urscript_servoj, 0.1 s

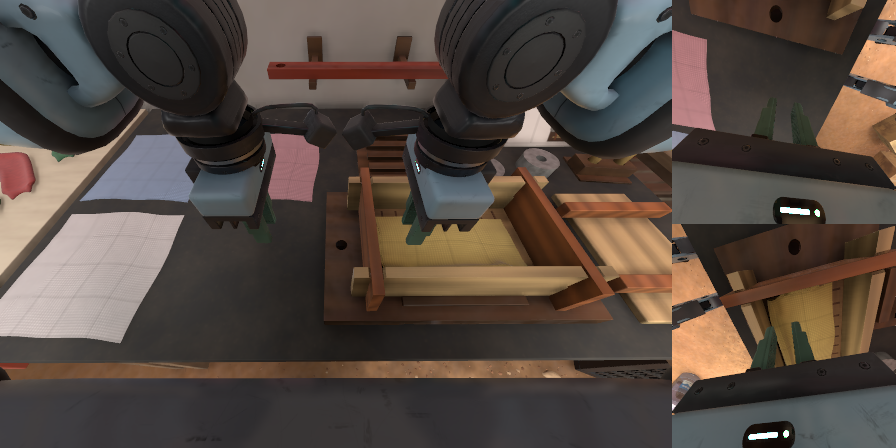R joints 140 33 -87 122 106 -93 -1, 404 -105 148, 0 0 -100, 100 0 0, 22. L joints 142 32 -88 120 107 -92 -1, 408 97 146, -1 0 -100, -100 0 1, 22. Torso joints 267. Base. Head 0 55. Camera 228 0 406, 57 0 -82, 0 -100 0
servoj([2.4511, 0.5818, -1.5098, 2.1289, 1.8577, -1.6311, -0.0111]) # right
rq_move(203) # right
servoj([2.4696, 0.5610, -1.5403, 2.1030, 1.8692, -1.6017, -0.0223]) # left
rq_move(205) # left
set_torso([0.267])
set_base([0.000, 0.000, 0.0000])
set_head([-0.0009, 0.9593])

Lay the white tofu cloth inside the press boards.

servoj([2.4509, 0.5812, -1.5101, 2.1278, 1.8577, -1.6314, -0.0115]) # right
servoj([2.4692, 0.5615, -1.5403, 2.1025, 1.8690, -1.6015, -0.0233]) # left
set_base([0.000, 0.034, -0.0018])
